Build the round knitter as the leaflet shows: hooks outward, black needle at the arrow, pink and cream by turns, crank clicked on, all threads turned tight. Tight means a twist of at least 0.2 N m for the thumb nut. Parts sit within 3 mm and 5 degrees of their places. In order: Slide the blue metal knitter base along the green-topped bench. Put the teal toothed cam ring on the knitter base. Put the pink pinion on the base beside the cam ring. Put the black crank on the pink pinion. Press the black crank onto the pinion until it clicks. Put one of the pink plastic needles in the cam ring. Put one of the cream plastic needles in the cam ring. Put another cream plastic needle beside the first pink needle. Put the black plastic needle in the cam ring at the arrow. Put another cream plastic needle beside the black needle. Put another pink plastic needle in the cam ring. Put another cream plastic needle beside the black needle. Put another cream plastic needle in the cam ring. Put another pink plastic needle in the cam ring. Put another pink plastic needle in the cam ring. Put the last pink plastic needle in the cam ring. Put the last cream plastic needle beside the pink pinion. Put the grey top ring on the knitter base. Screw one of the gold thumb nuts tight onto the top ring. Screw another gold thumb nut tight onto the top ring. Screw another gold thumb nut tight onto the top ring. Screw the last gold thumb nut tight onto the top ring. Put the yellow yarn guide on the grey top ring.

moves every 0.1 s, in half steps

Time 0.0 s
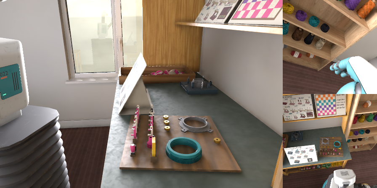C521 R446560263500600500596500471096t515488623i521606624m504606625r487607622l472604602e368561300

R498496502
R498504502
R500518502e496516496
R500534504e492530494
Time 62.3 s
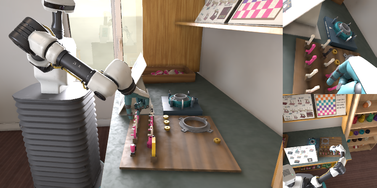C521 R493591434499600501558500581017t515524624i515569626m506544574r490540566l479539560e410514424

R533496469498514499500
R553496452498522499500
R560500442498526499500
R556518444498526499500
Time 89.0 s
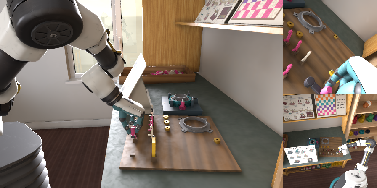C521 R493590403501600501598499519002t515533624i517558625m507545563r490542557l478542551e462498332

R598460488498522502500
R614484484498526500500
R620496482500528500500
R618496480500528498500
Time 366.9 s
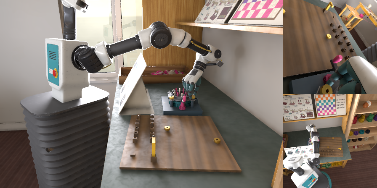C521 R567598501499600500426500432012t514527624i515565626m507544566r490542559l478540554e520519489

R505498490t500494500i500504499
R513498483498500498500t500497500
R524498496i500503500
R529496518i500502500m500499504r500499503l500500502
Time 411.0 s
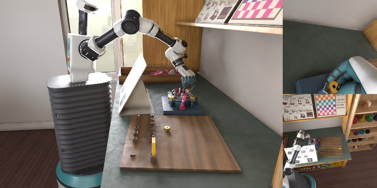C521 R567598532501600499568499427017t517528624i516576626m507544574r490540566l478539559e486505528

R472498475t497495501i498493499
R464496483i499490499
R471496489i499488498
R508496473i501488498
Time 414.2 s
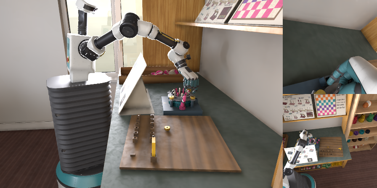C521 R569598524500600499568500427022t510519624i515569625m507544574r490540566l478539559e485509523

R520496526t505507499
R528494519t508508500
R522494516t511511500
R492494532501500497500t510514499
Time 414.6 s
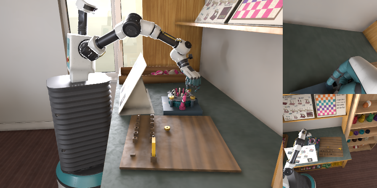C521 R573598528500600499568500427020t517521625i515569625m507544574r490540566l478539559e489509529

R454496550t505514498
R448494536t500503499
R467494505t497497500
R479498481t496495501
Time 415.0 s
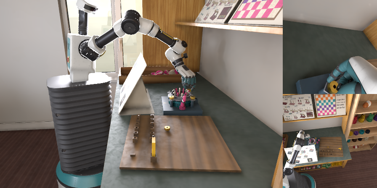C521 R567598533501600500568499427016t518528624i516574626m507544574r490540566l478539559e486505528

R472498475t497496501i499494500
R463498481i498492499
R468498487t499499500i499489499
R507498471i500488498
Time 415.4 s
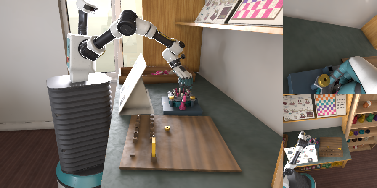C521 R562598528501600500568500427018t515524624i514572626m507544574r490540566l478539559e482506522

R545496452i501490499
R546498465i500495499
R524498496i500502500
R515494520t502504500i500505501
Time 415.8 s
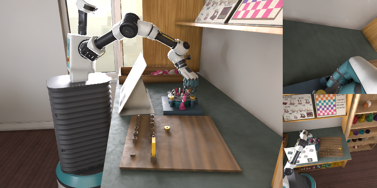C521 R569599523500600500568500427020t511519624i515565625m507544574r490540566l478539559e485509523

R519494524t505506500i500505501
R526496519t508507500
R522496516t511510500
R490496533t510514499
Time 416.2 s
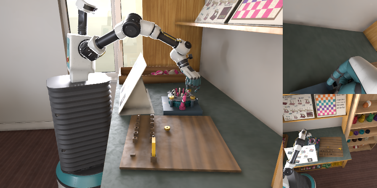C521 R573599528500600500568500427021t517520625i515570626m507544574r490540566l478539559e489509529

R454496550t506514498
R448494536t500504499
R467492505t497497500
R479498481t496495501
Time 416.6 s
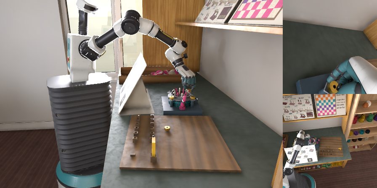C521 R567598533501600500568499427018t517527624i516576626m507544574r490540566l478539559e486505528

R472498475i499494499
R465498480i498491498
R468496487i499489498
R505496472t499500500i500488498
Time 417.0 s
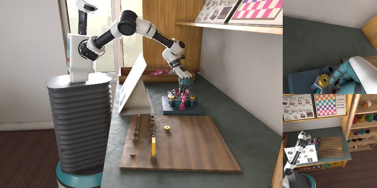C521 R562598528501600500568500427018t516524625i514571625m507544574r490540566l478539559e483506522

R545496452i501491499
R548498464
R526498495i500501501
R514496522i500504501
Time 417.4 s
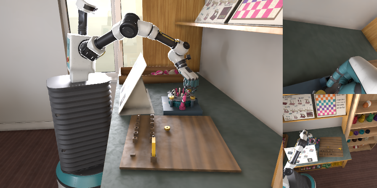C521 R569599524500600500568500427020t509519625i515566625m507544574r490540566l478539559e485509523

R517496525t506506499i500505500
R526496519t509507499i500503500
R524496516t511510499
R492496532t510514499
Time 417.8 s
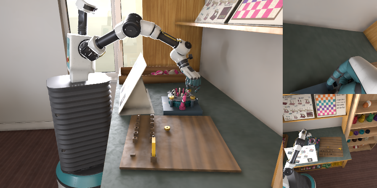C521 R574599528500600500568500427020t517521624i515570625m507544574r490540566l478539559e489509529

R453496548t505513498
R446494536t500503500
R466492506t497497500
R477496482t496496501
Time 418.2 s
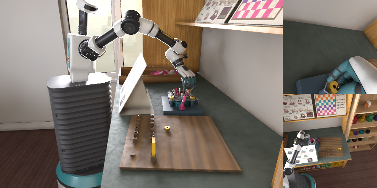C521 R567599533501600500568499427018t518526624i516575626m507544574r490540566l478539559e486505528

R472498475t497496501i499494499
R466498482i498491499
R471496489t499499500i499489498
R505496472i500488499
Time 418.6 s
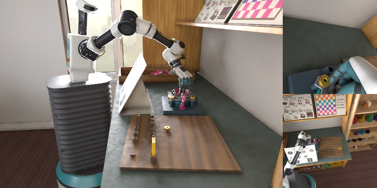C521 R562598528501600500568500427019t515524625i514572625m507544574r490540566l478539559e483506522

R542498451i501490499
R545498463i501494499
R526498495i500502500
R516494521t502504500i500505501
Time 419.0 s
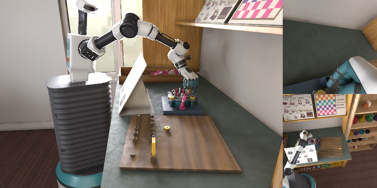C521 R569599524500600500568500427020t510519624i515566625m507544574r490540566l478539559e485509523

R520496526t505506500
R526496519t508507500
R522496516t511510500i500501500
R490496533t510514499
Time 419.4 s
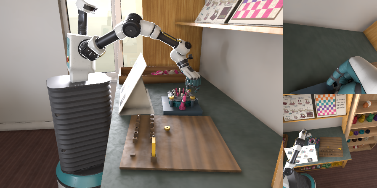C521 R573599528500600500568500427021t517521625i515569626m507544574r490540566l478539559e489509529

R453496548t505514498
R448494536t500503499
R467492505t497497500
R477496482t496495501
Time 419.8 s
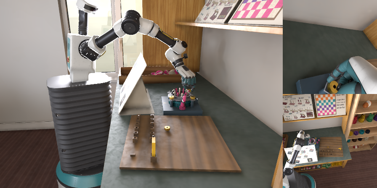C521 R567599533501600500568499427018t517527624i516575626m507544574r490540566l478539559e486506528

R472498475i499494499
R466498482i498491498
R469496489i499488498
R493496483i500488498
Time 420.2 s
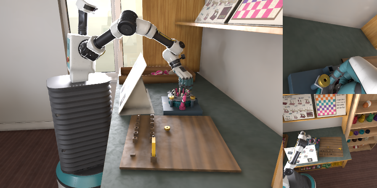C521 R562599529501600500568500427019t515524625i514573625m507544574r490540566l478539559e483506522

R520496472i501490499
R526498474i501493499
Ri500498500
Ri500504501
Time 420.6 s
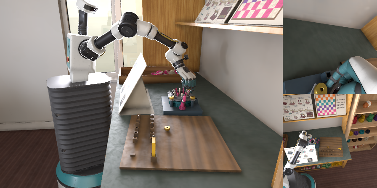C521 R566599525500600500568500427015t515524625i515564624m507544574r490540566l478539559e484508522

Ri500505501
Ri500505501
hold
R499496498
R510496487
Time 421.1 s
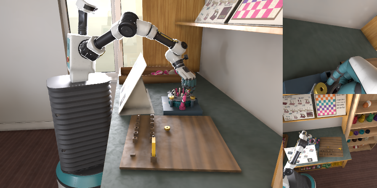C521 R566599525500600500568500427017t515524625i515570626m507544574r490540566l478539559e484508522

R517496479
R516496491
R511496510
R515496524t502506499
